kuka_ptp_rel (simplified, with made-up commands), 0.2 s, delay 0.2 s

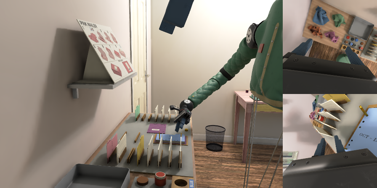R joints 1 65 -43 120 -62 23 -33, 499 -207 108, 28 88 -39, 55 -48 -68, 30. L joints 33 110 -29 104 105 -70 7, 587 762 604, 36 2 -93, 4 -100 0, 110. Torso joints 870. Base. Camera 599 1050 573, 9 -97 -21, -100 -9 -1

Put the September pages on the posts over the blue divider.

R: PTP_REL {A1 5.26, A2 -1.37, A3 -3.96, A4 1.29, A5 -10.99, A6 3.50, A7 6.13}
